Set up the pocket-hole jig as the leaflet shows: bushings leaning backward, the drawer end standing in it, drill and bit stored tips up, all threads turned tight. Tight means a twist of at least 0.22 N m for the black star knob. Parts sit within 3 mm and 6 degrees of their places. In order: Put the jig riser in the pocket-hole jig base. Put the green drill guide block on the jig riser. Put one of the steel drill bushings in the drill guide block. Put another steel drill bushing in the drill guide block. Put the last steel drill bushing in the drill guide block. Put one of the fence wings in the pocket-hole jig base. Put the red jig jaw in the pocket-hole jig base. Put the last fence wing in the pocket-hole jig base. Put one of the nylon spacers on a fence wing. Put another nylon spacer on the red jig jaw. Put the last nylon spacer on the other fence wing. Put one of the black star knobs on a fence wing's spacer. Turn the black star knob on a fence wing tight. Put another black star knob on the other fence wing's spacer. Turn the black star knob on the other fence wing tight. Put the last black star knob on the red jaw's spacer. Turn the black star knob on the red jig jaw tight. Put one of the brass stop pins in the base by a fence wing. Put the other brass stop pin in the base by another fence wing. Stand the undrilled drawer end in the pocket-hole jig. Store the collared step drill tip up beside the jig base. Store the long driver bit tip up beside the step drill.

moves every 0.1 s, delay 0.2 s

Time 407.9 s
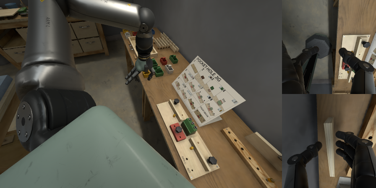C553 R689657265509600504410510458031t500475645i523523647m500523647r477523647e632559213 L505614364501600500598499520044t500532645i523400632m500470646r477397629e435519351 E542553

hold
R499499499
hold
hold
hold
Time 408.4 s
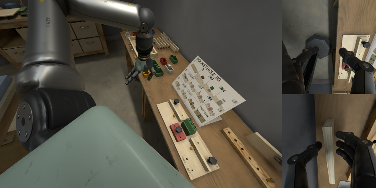C553 R689661265509600504410510458031t500475645i523523647m500523647r477523647e631562215 L505614364501600500598499520044t500532645i523400632m500470646r477397629e435519351 E542553

hold
R498499499
hold
R498499498
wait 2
Rt500502500i500498500m500498500r500498500
Rt500505500i500495500m500495500r500495500
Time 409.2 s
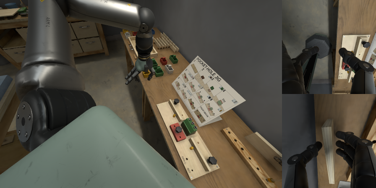C553 R689661264509600504410510458031t500475645i523523647m500523647r477523647e631562214 L505614364501600500598499520044t500532645i523400632m500470646r477397629e435519351 E542553

Rt500505500
Rt500505500i500495500m500495500r500495500
Rt500505500i500495500m500495500r500495500
Rt500505500i500495500m500495500r500495500
Rt500505500i500495500m500495500r500495500
Rt500501500i500498500m500498500r500495500
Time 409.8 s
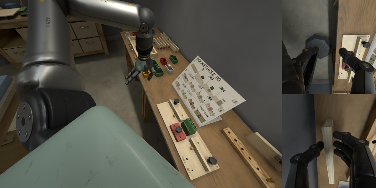C553 R688661264509600504410510458018t500481645i523517647m500517647r477517647e631562214 L505614364501600500598499520044t500532645i523400632m500470646r477397629e435519351 E542553

Rt500509496i500495498m500495498r500496498
Rt500518491i500491496m500491496r500491496
Rt500526486i500487494m500487494r500488494
Rt500524488i500488495
Ri500488495m500487495r500487495
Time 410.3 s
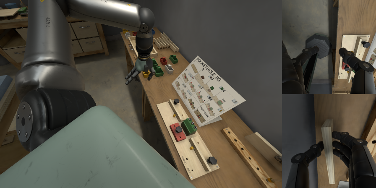C553 R688662264509600504410510458013t500483644i523514646m500514647r477514647e631563214 L505614364501600500598499520044t500532645i523400632m500470646r477397629e435519351 E542553

hold
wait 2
R498488499
R496478499
R482472501e506480485
R466472502500501501500e505481477
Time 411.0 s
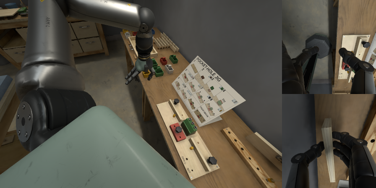C553 R688659264509600504410510458013t500484644i523514646m500514646r477515647e631562213 L505614364500600500598499520044t500532645i523400632m500470646r477397629e435519351 E542553

R453475504500502502500
R448483504500502502500
R447487506500502501500
R446487507e501491494
R447486508500501502500e501482501
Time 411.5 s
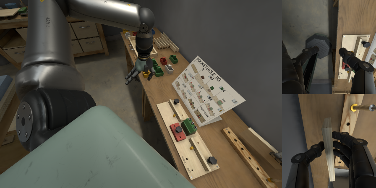C553 R667647267508600504409509460013t500484644i523514646m500514646r477515647e634554201 L505614364501600500598499520044t500532645i523400632m500470646r477397629e435519351 E542553

R447486509500502503500e499481508 Le503501501
R448485510e498479513
R448484511499501502500e497475518
R449483512499502502500e495476524
R450484513r500486494e494479525
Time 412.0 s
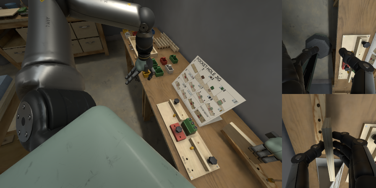C553 R638639273506600503407507463013t500484644i523514646m500514646r477515647e634544201 L505613364501600500598499520044t500532645i523400632m500470646r477397629e435519351 E542553

R450483515500502502500e493483526
R451482516500502502500e490479529
R451483516e488481532
R451482516500501502500e487484531
R451482516500502502500e483481533
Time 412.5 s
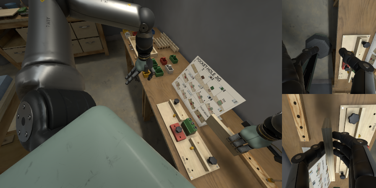C553 R611631281504600502406504466013t500484644i523514646m500514646r477514646e631533214 L505614364500600500598499520044t500532645i523400632m500470646r477397629e436520351 E542553

R451483516500502501500e481483534
R452485516500502501500e480489534
R452491516499501502500e480496534
R459508514500501502500e484509532
R469526509500502502500e488519528
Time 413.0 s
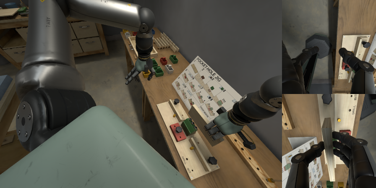C553 R584623291503600501405503469013t500484644i523514646m500514646r477514646e621523233 L505614364501600500598499520044t500532645i523400632m500470646r477397629e436519351 E542553

R483535504e494524520
R496534500e499524511
R501520498501500501500e501513503
Re501505500
hold
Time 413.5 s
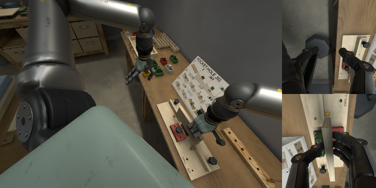C553 R573638295501600499404500471013t500484644i523514646m500514646r477514646e616532246 L505614364501600500598499520044t500532645i523400632m500470646r477397629e436519351 E542553

hold
hold
hold
R502500498
hold
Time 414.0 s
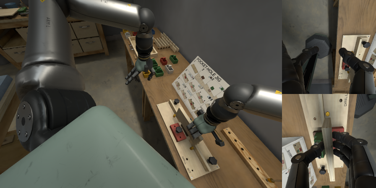C553 R573638295500600500404500471013t500484644i523514646m500514646r477514646e616534246 L505614364501600500598499520044t500532645i523400632m500470646r477397629e436520351 E542553

hold
hold
hold
R500499499502501500500t500522490m500486494
R500501498503501501500
R500503497504501502500
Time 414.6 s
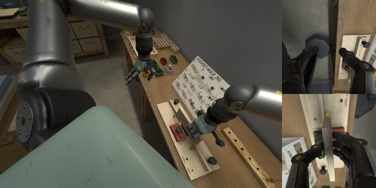C553 R573638295500600500404500471013t500484644i523514646m500514646r477514646e616534246 L505614364501600500598499520044t500532645i523400632m500470646r477397629e436520351 E542553

R500504497504501502500
R501504498504501501500
R500504499
R500504499
R500504499
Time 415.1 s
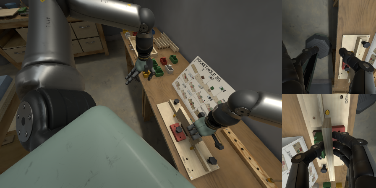C553 R573641295498600506404500473013t500484644i523514646m500514646r477514646e619536243 L505614364501600500598499520044t500532645i523400632m500470646r477397629e436520351 E542553

R500504498
R500504498
R500504498
R500504499
R500504499
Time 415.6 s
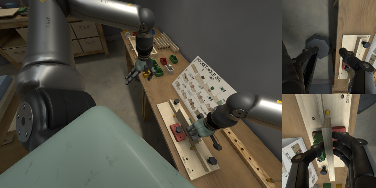C553 R574644295498600506404500473013t500484644i523514646m500514646r477514646e619538243 L505614364501600500598499520044t500532645i523400632m500470646r477397629e436520351 E542553

R500504498
R500504498
R500504499
R500503499
hold
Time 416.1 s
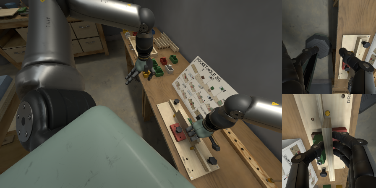C553 R574647295498600506404500473013t500484644i523514646m500514646r477514646e619540243 L505614364501600500598499520044t500532645i523400632m500470646r477397629e436520351 E542553

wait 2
Ri500488496r500485493
hold
R500500498
R500502498501500499500
R500503499
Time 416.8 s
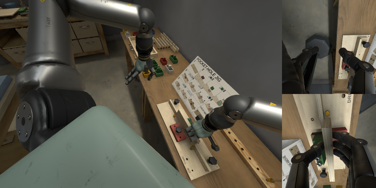C553 R574648295498600506404500473013t500484644i523514646m500514646r477514646e619541244 L505614364501600500598499520044t500532645i523400632m500470646r477397629e436520351 E542553

R500502499501500499500
R501502499
R500503498
R500503498
R500503498500500500500
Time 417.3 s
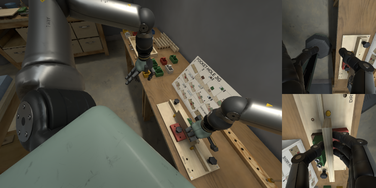C553 R574649295500600507404502473013t500484644i523514646m500514646r477514646e619542244 L505614364501600500598499520044t500532645i523400632m500470646r477397629e436520351 E542553

R500503499
R500502499
R500502498
R500502498e499499501
R501503498500500501500
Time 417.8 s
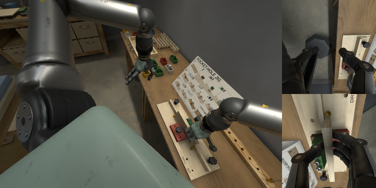C553 R574652295500600506404502473013t500484644i523514646m500514646r477514646e618543245 L505614364501600500598499520044t500532645i523400632m500470646r477397629e436520351 E542553

R500502499
R500503499
R500504499
R500504499
R500504498
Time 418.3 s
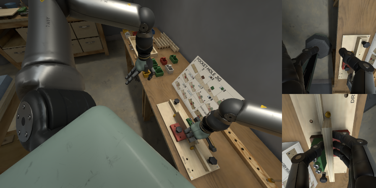C553 R574654295499600506404501473013t500484644i523514646m500514646r477514646e618544245 L505614364501600500598499520044t500532645i523400632m500470646r477397629e436519351 E542553

R500504498
R500504498
R500504499
R500504499
hold
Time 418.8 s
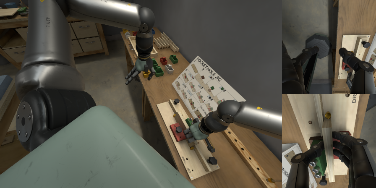C553 R574656295499600506404501473013t500484644i523514646m500514646r477514646e618546246 L505614364501600500598499520044t500532645i523400632m500470646r477397629e436519351 E542553

R500501498
hold
hold
R500499499
hold
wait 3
